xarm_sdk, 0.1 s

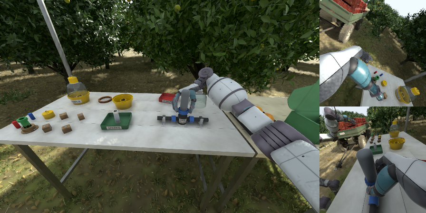R 803 -152 88, -65 15 -75, 23 97 0, 53, tips 22 21 153, 33 94 155, 8 95 155. L 550 591 296, 88 11 -46, 20 -97 14, 119, tips 21 14 152, 30 -130 154, 6 -130 154. Base. Head -1 30. Camera 272 -2 421, 86 -2 -51, -3 -100 0
right.set_servo_cartesian([803.0, -151.6, 88.1, 179.6, -41.7, 167.1])
right.set_gripper_position(376)
right.move_thumb(21.5, 21.3, 153.1)
right.move_index(33.2, 93.9, 154.6)
right.move_middle(8.1, 95.0, 154.7)
left.set_servo_cartesian([550.3, 591.2, 295.9, 162.5, -61.4, 26.9])
left.set_gripper_position(850)
left.move_thumb(21.3, 13.5, 151.9)
left.move_index(29.9, -129.6, 153.6)
left.move_middle(5.8, -130.1, 154.5)
base.move(0.0, 0.0, 0.0)
head.move(-1.4, 30.4)

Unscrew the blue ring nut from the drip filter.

right.set_servo_cartesian([802.1, -153.1, 87.0, 180.1, -41.5, 153.6])
right.set_gripper_position(387)
right.move_thumb(22.0, 19.8, 153.1)
right.move_index(33.3, 95.0, 154.5)
right.move_middle(9.1, 95.9, 154.7)
left.set_servo_cartesian([550.0, 590.6, 296.4, 162.6, -61.5, 26.8])
head.move(-1.3, 30.3)
